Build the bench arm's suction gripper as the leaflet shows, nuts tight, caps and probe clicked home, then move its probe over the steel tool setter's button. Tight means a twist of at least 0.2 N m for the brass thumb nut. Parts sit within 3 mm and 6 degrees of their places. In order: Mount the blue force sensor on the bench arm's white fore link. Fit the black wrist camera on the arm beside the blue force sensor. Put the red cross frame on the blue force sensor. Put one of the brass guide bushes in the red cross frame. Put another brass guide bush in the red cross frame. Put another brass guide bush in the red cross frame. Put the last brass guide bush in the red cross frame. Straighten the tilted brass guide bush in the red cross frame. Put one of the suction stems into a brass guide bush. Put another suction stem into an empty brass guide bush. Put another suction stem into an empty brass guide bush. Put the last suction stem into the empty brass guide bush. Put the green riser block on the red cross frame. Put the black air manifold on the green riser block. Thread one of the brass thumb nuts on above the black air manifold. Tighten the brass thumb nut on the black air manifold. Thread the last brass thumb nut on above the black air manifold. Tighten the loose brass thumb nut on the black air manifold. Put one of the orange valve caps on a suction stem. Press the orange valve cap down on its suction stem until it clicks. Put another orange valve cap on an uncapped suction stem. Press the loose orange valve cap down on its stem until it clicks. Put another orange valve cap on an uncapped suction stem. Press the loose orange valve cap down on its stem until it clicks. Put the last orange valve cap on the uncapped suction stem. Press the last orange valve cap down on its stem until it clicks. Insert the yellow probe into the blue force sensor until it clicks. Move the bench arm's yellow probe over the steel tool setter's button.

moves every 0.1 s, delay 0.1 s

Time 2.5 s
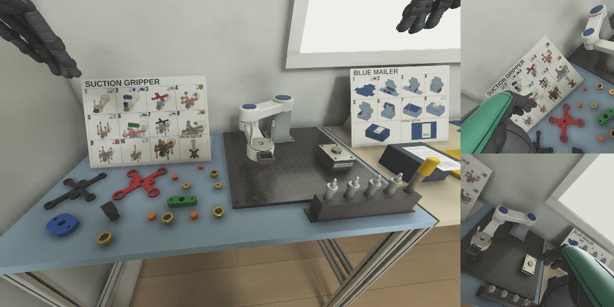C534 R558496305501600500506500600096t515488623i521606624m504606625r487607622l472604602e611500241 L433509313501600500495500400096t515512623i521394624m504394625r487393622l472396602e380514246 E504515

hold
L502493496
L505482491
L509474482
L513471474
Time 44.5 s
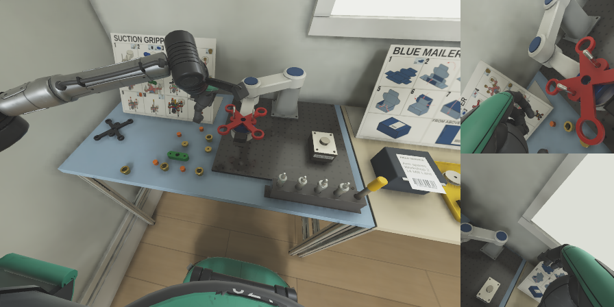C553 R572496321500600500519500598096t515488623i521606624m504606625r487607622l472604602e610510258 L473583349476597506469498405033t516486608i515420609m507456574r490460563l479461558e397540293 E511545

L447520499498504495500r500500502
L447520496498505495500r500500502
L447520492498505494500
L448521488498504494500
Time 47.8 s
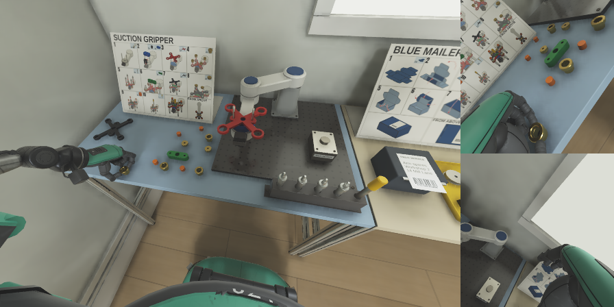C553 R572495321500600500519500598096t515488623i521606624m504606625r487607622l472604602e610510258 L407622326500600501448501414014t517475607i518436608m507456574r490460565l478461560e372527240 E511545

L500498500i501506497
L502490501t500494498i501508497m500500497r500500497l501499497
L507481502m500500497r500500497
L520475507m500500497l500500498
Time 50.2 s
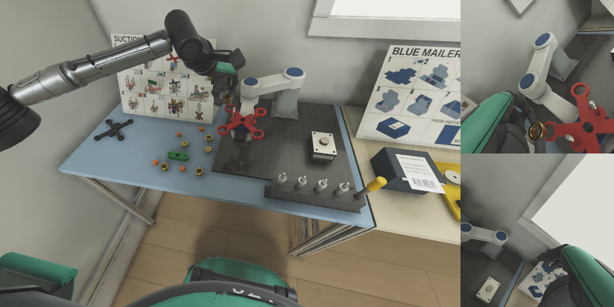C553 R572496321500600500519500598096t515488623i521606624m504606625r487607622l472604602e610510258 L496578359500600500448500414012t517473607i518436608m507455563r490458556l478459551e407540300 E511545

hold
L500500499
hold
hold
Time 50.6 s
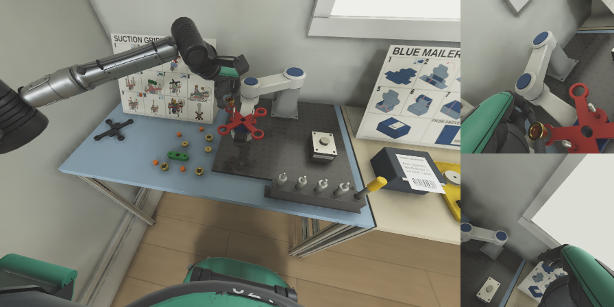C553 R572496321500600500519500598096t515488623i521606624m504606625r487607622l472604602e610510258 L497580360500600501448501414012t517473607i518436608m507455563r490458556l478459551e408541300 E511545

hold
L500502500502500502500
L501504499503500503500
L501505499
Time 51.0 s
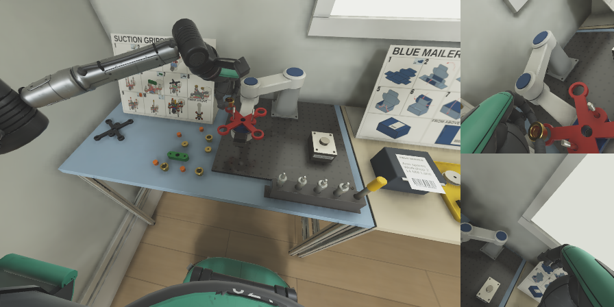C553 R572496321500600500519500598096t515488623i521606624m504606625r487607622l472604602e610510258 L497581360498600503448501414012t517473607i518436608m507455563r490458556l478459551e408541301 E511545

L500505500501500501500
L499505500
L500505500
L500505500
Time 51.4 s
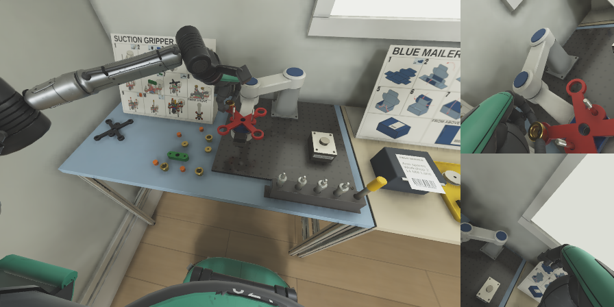C553 R572496321500600500519500598096t515488623i521606624m504606625r487607622l472604602e610510258 L497583360497600504448502414012t517473607i518436608m507455563r490458556l478459551e408542300 E511545

L500504500
hold
hold
hold
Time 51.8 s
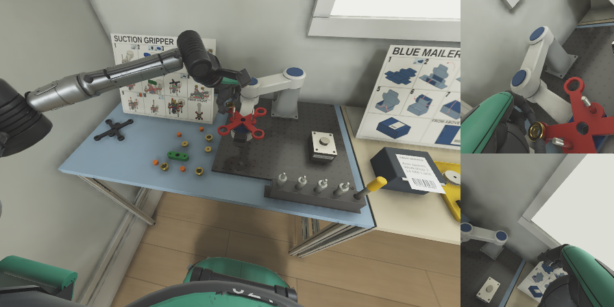C553 R572496321500600500519500598096t515488623i521606624m504606625r487607622l472604602e610510258 L497585360497600504448502414012t517473607i518436608m507455563r490458556l478459551e408542300 E511545

hold
L500500499t500496498i501506498r500499500
Lt500499499i500502499r500499500
Lt500501500i500499500r500501500
L500497500t500502500r500501500
L500489500t500502500i500499499
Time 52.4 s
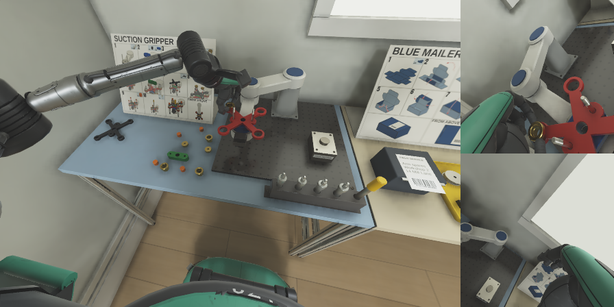C553 R572496321500600500519500598096t515488623i521606624m504606625r487607622l472604602e610510258 L497585360497600504448502414013t517473607i517434609m507455563r490457556l478459551e408542300 E511545

L499481499t500503500i500498500
L491474495500503500500t499506500i499493499m500500502r500500501l500501501
L481473490499507500500t498510501i499489500m500501506r500502503l501503503
L469486483499511500500t498509502i498489502r500501506l500502505
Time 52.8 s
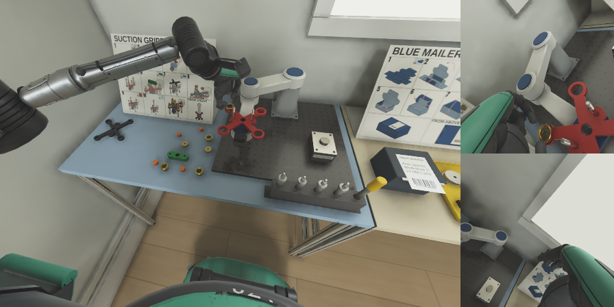C553 R572496321500600500519500598096t515488623i521606624m504606625r487607622l472604602e610510258 L494576358497600504446502416021t517479607i517429608m507455564r490458557l478459551e404539298 E511545

L460505478499514500500m500500506
L455517476498515499500i499497501m500500506r500500503l500500502
L455521476498516499500r500500502l500499503
L456522477498516500500r500500502
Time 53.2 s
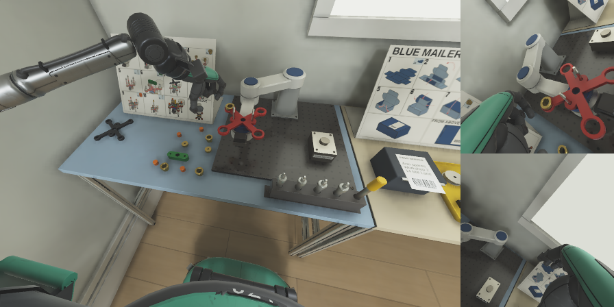C553 R572496321500600500519500598096t515488623i521606624m504606625r487607622l472604602e610510258 L480577351498600503432501426033t515486609i515421610m507456571r490459562l478461556e392539288 E511545

L457523477499516500500
L457523476499515499500r500500502l501500501
L457524476498515499500m500500501r500500502
L459527478498514500500
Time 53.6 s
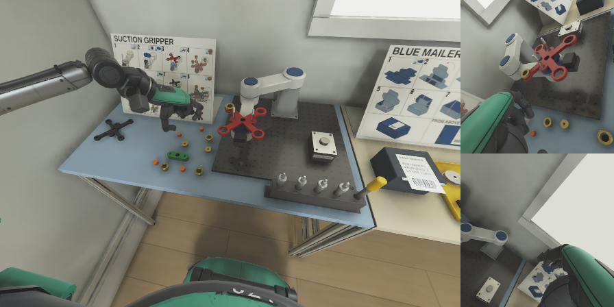C553 R572496321500600500519500598096t515488623i521606624m504606625r487607622l472604602e610510258 L462587341499600503417501444033t515486609i515420610m507456574r490459564l478460558e380537270 E511545

L462531480499514500500l500501501
L467536482499512500500
L472539485499510500500
L481537490499507500500
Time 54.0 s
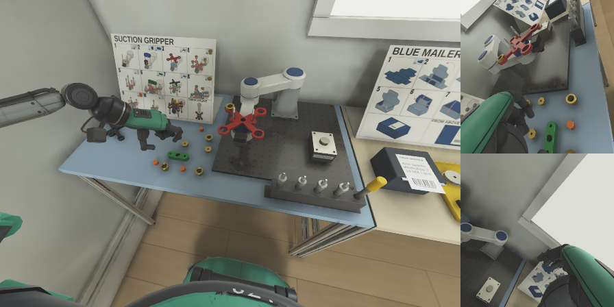C553 R572496321500600500519500598096t515488623i521606624m504606625r487607622l472604602e610510258 L445602331500600501407500463033t515486609i515420610m507456574r490459566l479461559e375533258 E511545

L489534494
L496528497500502500500
L498521499500501500500
L499512500
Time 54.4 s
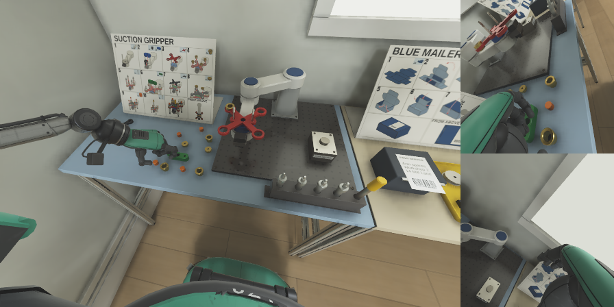C553 R572496321500600500519500598096t515488623i521606624m504606625r487607622l472604602e610510258 L440615329500600501405501468033t515486609i515420610m507456574r490459566l478461559e375535259 E511545

L500504499
hold
hold
hold
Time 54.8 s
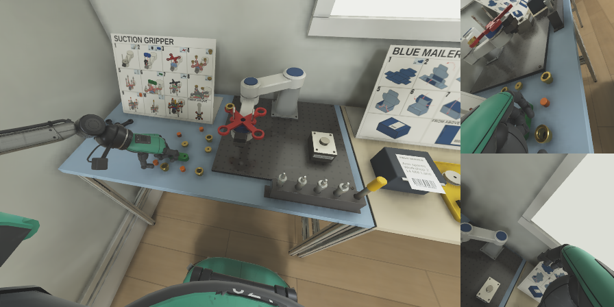C553 R572496321500600500519500598096t515488623i521606624m504606625r487607622l472604602e610510258 L440617329500600501405500468033t515486609i515420610m507456574r490459566l478461559e375536259 E511545

hold
L500504501t501495497i501505498
L500509502
L501511502
L501510501t501495500i501505500
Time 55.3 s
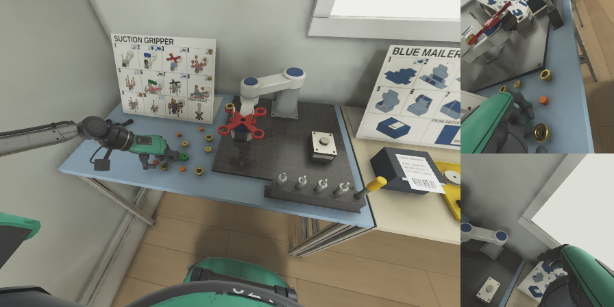C553 R572496321500600500519500598096t515488623i521606624m504606625r487607622l472604602e610510258 L440620330500600501405500467026t516482607i516425608m507456574r490459566l478461559e376536260 E511545

L500508500t501496500i501505500
L500505499i501505500
L500502499t500498500i500505500
Li500505500
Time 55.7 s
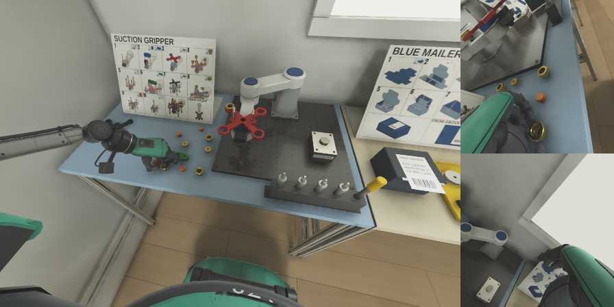C553 R572496321500600500519500598096t515488623i521606624m504606625r487607622l472604602e610510258 L440623330500600501405500468019t517477606i517431608m507456574r490459566l478461559e376538261 E511545

Lt500498500i500505500
Lt501497500i501505500
Lt501496500i501505500
Lt500500499i500501500
Lt500498498i500502498m500500499r500500499l500500499
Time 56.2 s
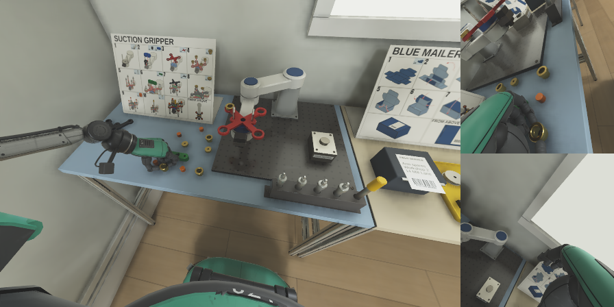C553 R572496321500600500519500598096t515488623i521606624m504606625r487607622l472604602e610510258 L440623330500600501405500467014t517475607i518436608m507456574r490459566l478461559e376538261 E511545

Lt500495498i501505497m500500497r500500497l501500497
L500498500t500494498i501506497
L500490500m500500497r500500497l501499497
L502479501t500495498i501507497m500500497r500500497l501499497
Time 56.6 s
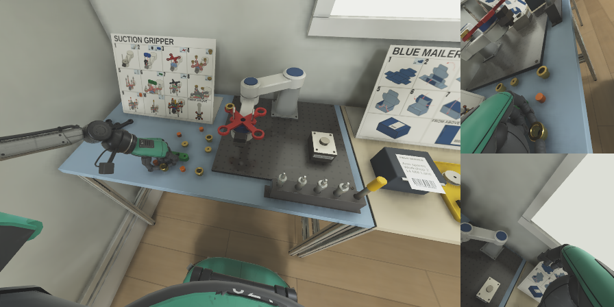C553 R572496321500600500519500598096t515488623i521606624m504606625r487607622l472604602e610510258 L440622330500600501405500468012t517473606i518436608m507456572r490460563l479461557e376537261 E511545

L508468504m500500497
L515460506m500500497r500500497l500500498
L524457510
L531459513t500496498m500500497r499499497l500500498
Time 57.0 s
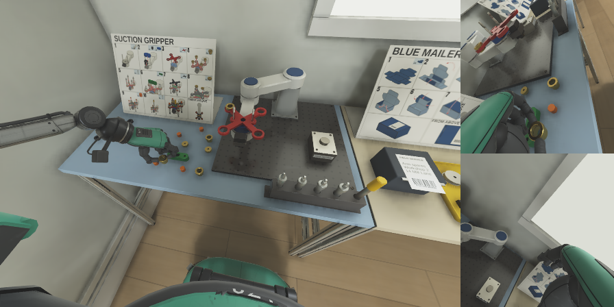C553 R572496321500600500519500598096t515488623i521606624m504606625r487607622l472604602e610510258 L445608331500600501405500467012t517473606i518435608m507456568r491460560l479460554e376536261 E511545

L537462515e509503525
L538464516m500500497l500499498e512504528
L539463516e515504531
L540466515m500499498r500499499l500499499
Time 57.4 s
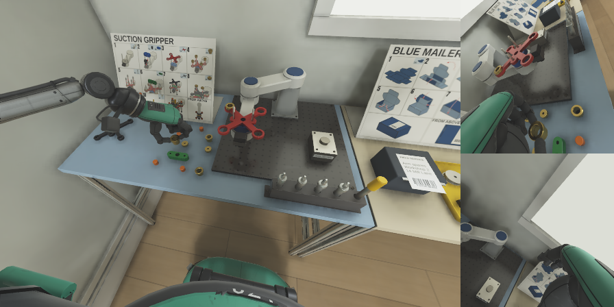C553 R572496321500600500519500598096t515488623i521606624m504606625r487607622l472604602e610510258 L458593337500600501405501467012t518473607i518435608m507456565r490459558l479460552e379537269 E511545

L541466516
L542468515
L543470514m500500499r500499499l500499500
L545472514
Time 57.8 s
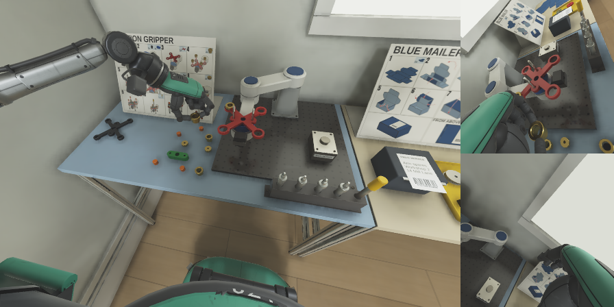C553 R572495321500600500519500598096t515488623i521606624m504606625r487607622l472604602e610510258 L478578344500600500405500467012t518473607i518435608m507455563r490458557l478459551e391538287 E511545

L547475514e535493533
L548478513e538491531
L550481512e540492528
L551487512e542494525
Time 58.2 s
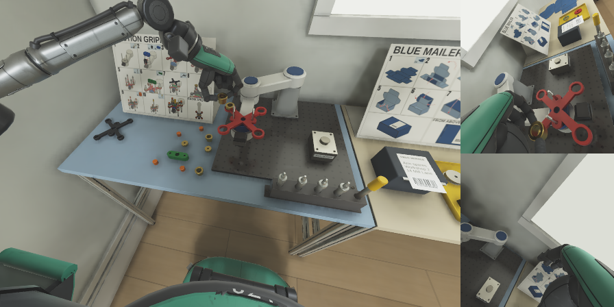C553 R572495321500600500519500598096t515488623i521606624m504606625r487607622l472604602e610510258 L495569349500600500405500467012t518473607i518435608m507455563r490457556l478458551e403535298 E511545

L549499511e542497521
L544511510
L532522507
L518530504
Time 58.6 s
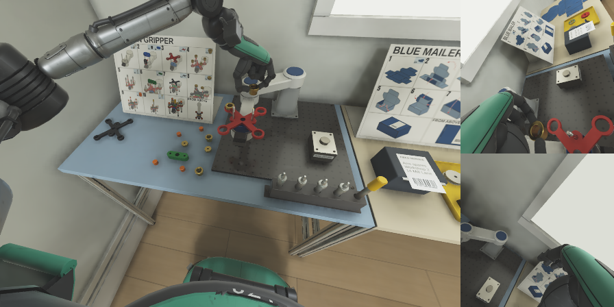C553 R572496321500600500519500598096t515488623i521606624m504606625r487607622l472604602e610510258 L517568355500600500405500468012t518473607i518435608m507455563r490457556l478458551e423535308 E511545

L506530502
L501523500
L500512499
L500504499
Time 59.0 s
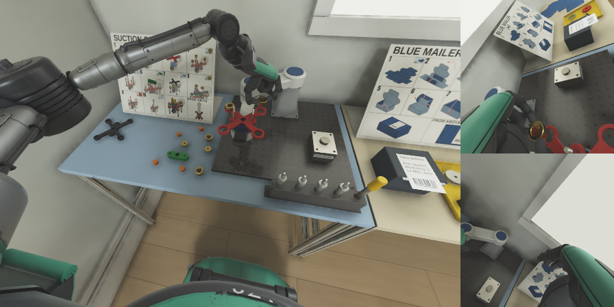C553 R572496321500600500519500598096t515488623i521606624m504606625r487607622l472604602e610510258 L521579355500600500405500467012t518473607i518435608m507455563r490457556l478458551e425540308 E511545

hold
hold
L499502500502500500500
L498504500503500500500
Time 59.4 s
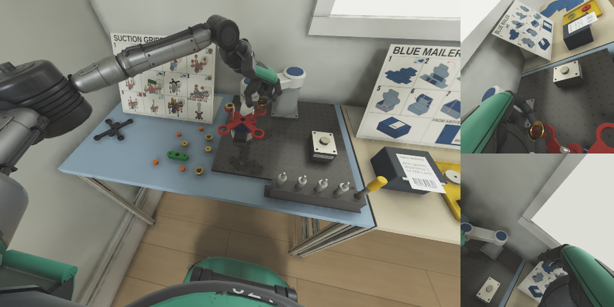C553 R572496321500600500519500598096t515488623i521606624m504606625r487607622l472604602e610510258 L521580355501600501405501467012t518473607i518435608m507455563r490457556l478458551e424540308 E511545

L499505500
L500506500
L500506500
L500505500
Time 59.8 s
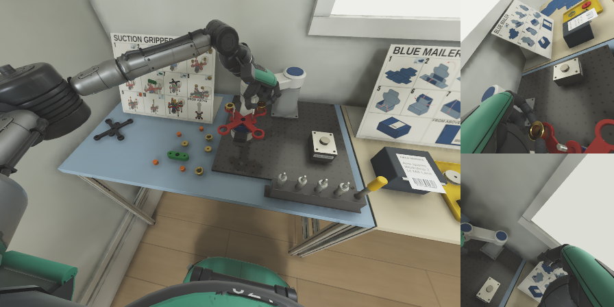C553 R572496321500600500519500598096t515488623i521606624m504606625r487607622l472604602e610510258 L520583356500600503405501467012t518473607i518435608m507455563r490457556l478458551e424541307 E511545

L500504500
L500504499
L499503499
hold
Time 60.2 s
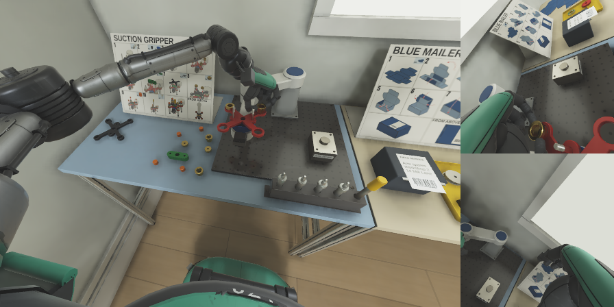C553 R572496321500600500519500598096t515488623i521606624m504606625r487607622l472604602e610510258 L520584356501600503405501467012t518472606i517435608m507455563r490457556l478458551e424542307 E511545

hold
Lt499497498
Lt499498499i501506498
L499501500t500499500i501502500
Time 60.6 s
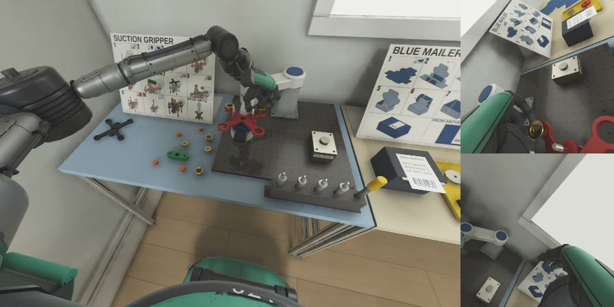C553 R572496321500600500519500598096t515488623i521606624m504606625r487607622l472604602e610510258 L520584356500600503405501467012t517472606i517435608m507455563r490457556l478458551e423542307 E511545

Lt500501500i500499500
Lt500502500
L499498500t500503500i500499499
L500490500t500503500i500499499
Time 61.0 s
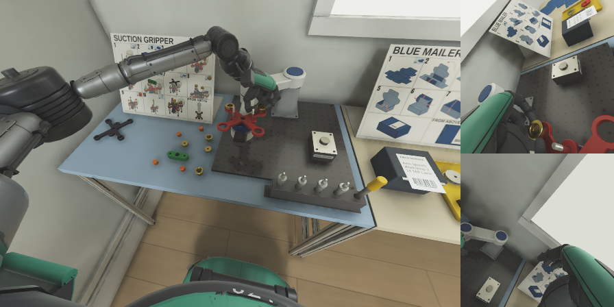C553 R572496321500600500519500598096t515488623i521606624m504606625r487607622l472604602e610510258 L520585356500600503405501467014t517473606i517433608m507455563r490457556l478458551e423542307 E511545

L498480500t499506500i499495499m500500502r500501501l500501501e497489500
L487474501500499499500t498510501i498489500m500501506r500502504l500500503
L474471503500497500500t498510502i498489502r500501504l500501504
L461474505499495500500t499506502i499493502m500500506r500501507l501503504
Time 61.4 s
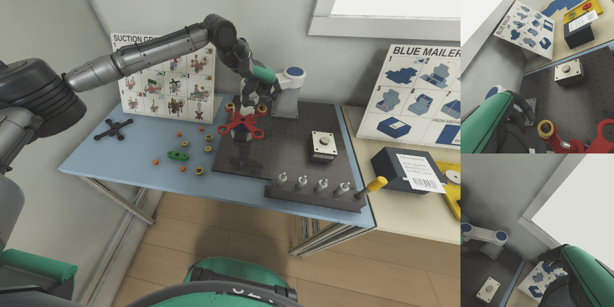C553 R572496321500600500519500598096t515488623i521606624m504606625r487607622l472604602e610510258 L518578356501600503406502467023t516480606i517427607m507456565r490458558l478459552e421538307 E511545

L453478506499495500500m499500506l501502504
L449484507499494500500r500501505l501501504
L450489506499494500500m500500503r500500502e470494483
L453504506499495500500e471498481
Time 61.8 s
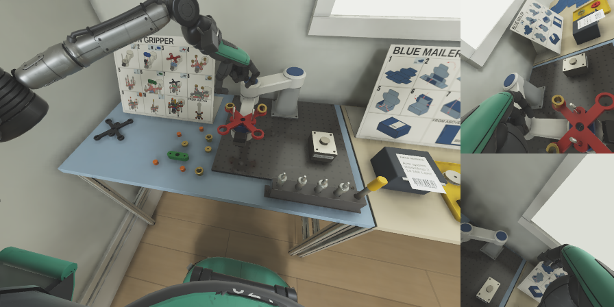C553 R572496321500600500519500598096t515488623i521606624m504606625r487607622l472604602e610510258 L497568358501600502409502458032t515486608i516420609m506456573r490460565l479461558e406535299 E511545

L457520505499496501500m500500501r500500501l500500501
L466537504499496501500
L476545503499497500500
L485551502
